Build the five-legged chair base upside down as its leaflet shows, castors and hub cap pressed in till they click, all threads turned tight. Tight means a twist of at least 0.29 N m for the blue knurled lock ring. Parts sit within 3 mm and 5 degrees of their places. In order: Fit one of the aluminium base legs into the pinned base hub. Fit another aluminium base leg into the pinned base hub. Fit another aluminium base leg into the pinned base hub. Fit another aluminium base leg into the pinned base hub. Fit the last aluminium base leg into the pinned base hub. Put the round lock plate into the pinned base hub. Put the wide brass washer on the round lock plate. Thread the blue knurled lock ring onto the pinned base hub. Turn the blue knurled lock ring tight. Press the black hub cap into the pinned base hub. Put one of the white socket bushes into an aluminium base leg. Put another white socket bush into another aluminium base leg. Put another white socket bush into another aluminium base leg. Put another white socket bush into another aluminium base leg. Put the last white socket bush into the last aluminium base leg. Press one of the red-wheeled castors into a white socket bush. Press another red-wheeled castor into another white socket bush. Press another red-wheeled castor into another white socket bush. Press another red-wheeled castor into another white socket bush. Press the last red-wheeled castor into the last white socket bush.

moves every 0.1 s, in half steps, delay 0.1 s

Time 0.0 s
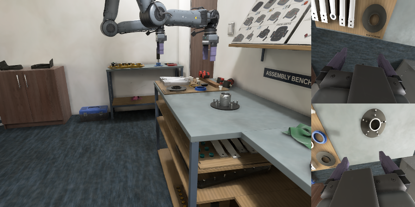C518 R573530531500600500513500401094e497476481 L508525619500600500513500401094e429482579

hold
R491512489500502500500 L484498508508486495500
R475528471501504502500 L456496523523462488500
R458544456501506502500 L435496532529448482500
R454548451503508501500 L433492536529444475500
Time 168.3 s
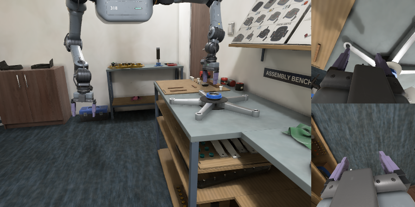C518 R398598506490599493401490491094e369504583 L586570568500600500553500415078e597438609

L520508625500484500500e488456522
L519508627500484500500e494464506
L518508626500484500500e502476489
L519510627500484500496e509490477
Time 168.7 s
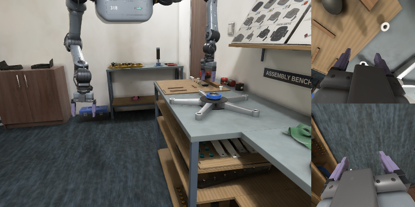C518 R398598506490599493401490491094e369503583 L590572596500600500563500422074e594429615

L519510623500486500500e511506476
L515508614500486500500e510520479
L513506587500490500500e510526479
L509504558500494500500e508522483
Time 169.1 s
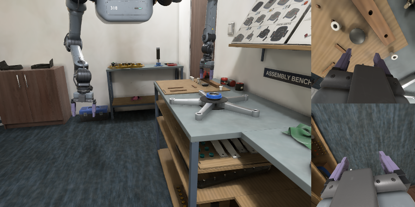C518 R398598506490599493401490491094e369504583 L594574623499600500571500430070e596430610

L504502528500496500500e502514496
Le500504500
L500500500
hold
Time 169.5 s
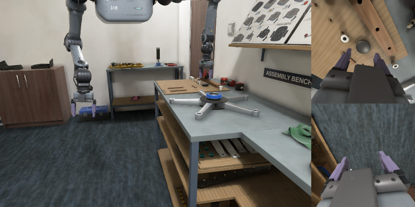C518 R398598506490599493401490491094e369503583 L595575632499600500574500432070e597433608

L500504500
L500522500
L500542500499500498500
L500548500
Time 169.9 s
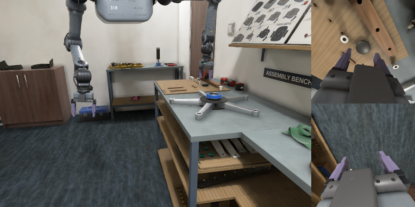C518 R398598506490599493401490491094e369503583 L595577632499600500574500432070e597435608

L501544502
L501534502
L500524500
hold
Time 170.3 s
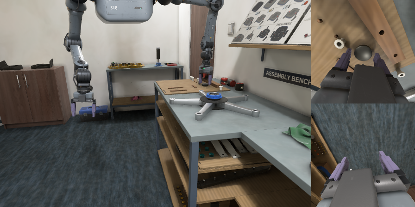C518 R398598506490599493401490491094e369503583 L595586632500600499574500432070e597446606

L500502500
L500500500500500500460
L500500500500500500460
L500500500500500500460
hold
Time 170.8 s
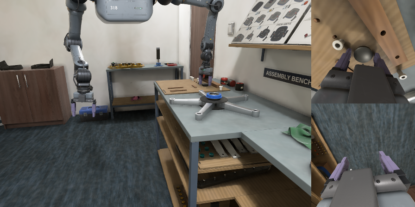C518 R398598506490599493401490491094e369503583 L595588632500600499574500432070e597448605

hold
L500500500500500500460
L500500500500500500490
L500500500500500500490
L500500500500500500490
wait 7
L501500502
hold
hold
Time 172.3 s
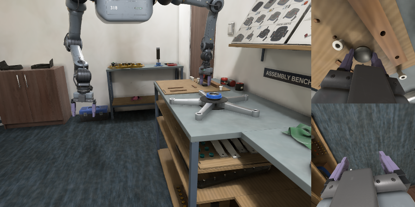C518 R398598506490599493401490491094e369503583 L595588632500600499574500432054e597448605

hold
L500472500
L500442496500498500500
L499422477500492500500
L492416450500486500500
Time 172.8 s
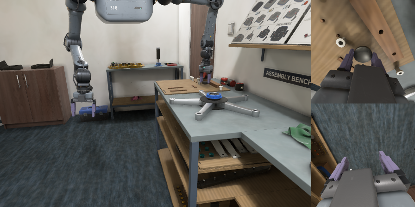C518 R398598506490599493401490491094e369503583 L595582632500600500574499433054e597440607

L487422416500476500500
L481436391501470502500e478418521
L479450378501466502500
L479464374498466501500
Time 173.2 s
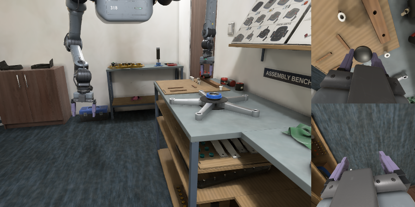C518 R398598506490599493401490491094e369503583 L593565615501600500584500446054e594419611

L478478372498466501500
L478490369500464500500
L477498367500466500500
L477500367500466500500
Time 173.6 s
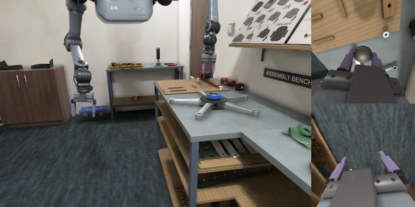C518 R398598506490599493401490491094e369503583 L588559586500600500596500471054e594418611

L477502367500466500500
L478506369500466500500
L478512369500464500500
L480518371500464500500
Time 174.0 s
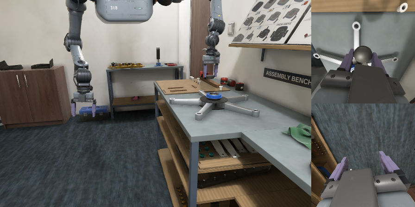C518 R398598506490599493401490491094e369503583 L583559556500600499600500497054e599433604

L480526375502466499500
L479532385502470499500
L484528411500476500500e494562428
L489520441500484500500
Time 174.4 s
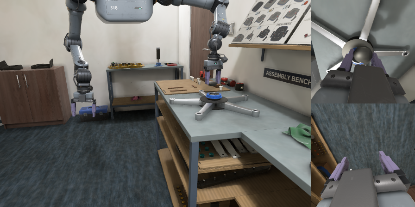C518 R398598506490599493401490491094e369503583 L579565528500600500597500522054e600455587

L496510472499492498500
L498504494
hold
hold
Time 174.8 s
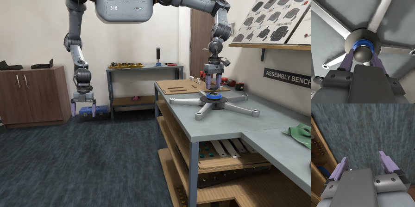C518 R398598506490599493401490491094e369503583 L577568520501600500595499530054e599460579

L505508490
L510518482
L508520486
L504518495
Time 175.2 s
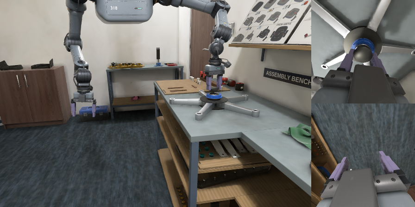C518 R398598506490599493401490491094e369503583 L579570518501600500595499530054e599462578

L500516500
L498516501
L498520504501500502500
L499524506
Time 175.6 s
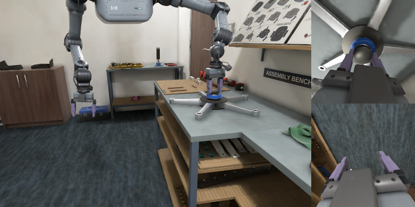C518 R398598506490599493401490491094e369503583 L579573517501600500595499530054e598464577

L498526508
L498534511
L498536511
hold
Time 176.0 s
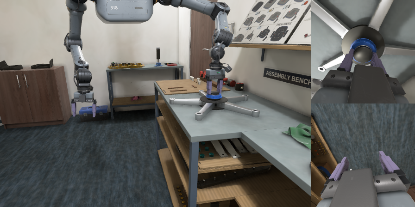C518 R399598506490599493401490491094e369503583 L579575517500600500595500530054e598465577

hold
L498524508
L499514506
L501506502
